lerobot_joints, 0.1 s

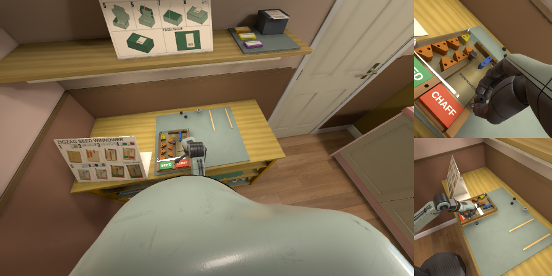R joints 14 -6 122 10 -80 -15, 510 -54 100, 0 0 -100, 100 5 0, 17, tips 19 38 148, 30 74 150, 9 75 150, -13 52 67. Torso joints 749. Base. Head -20 57. Camera 96 -24 876, 52 -19 -84, -34 -94 0
{"j1.pos": 14.4, "j2.pos": -6.0, "j3.pos": 122.0, "j4.pos": 10.4, "j5.pos": -80.4, "j6.pos": -15.4, "grip.pos": 15, "thumb_x.pos": 19.4, "thumb_y.pos": 38.1, "thumb_z.pos": 148.2, "index_x.pos": 30.4, "index_y.pos": 74.0, "index_z.pos": 149.9, "middle_x.pos": 8.5, "middle_y.pos": 75.0, "middle_z.pos": 149.6, "ring_x.pos": -13.4, "ring_y.pos": 52.1, "ring_z.pos": 67.1, "t1.pos": 748.8, "forward.pos": 0.0, "left.pos": 0.0, "turn_left.pos": 0.0, "pan.pos": -20.1, "tilt.pos": 56.7}

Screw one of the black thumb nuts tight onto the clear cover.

{"j1.pos": 13.8, "j2.pos": -6.9, "j3.pos": 122.5, "j4.pos": 8.8, "j5.pos": -79.1, "j6.pos": -13.3, "grip.pos": 2, "thumb_x.pos": 20.3, "thumb_y.pos": 49.0, "thumb_z.pos": 145.1, "index_x.pos": 29.6, "index_y.pos": 68.5, "index_z.pos": 148.4, "middle_x.pos": 8.2, "middle_y.pos": 69.1, "middle_z.pos": 147.5, "ring_x.pos": -13.3, "ring_y.pos": 52.2, "ring_z.pos": 67.0, "t1.pos": 748.8, "forward.pos": 0.0, "left.pos": 0.0, "turn_left.pos": 0.0, "pan.pos": -20.0, "tilt.pos": 56.7}
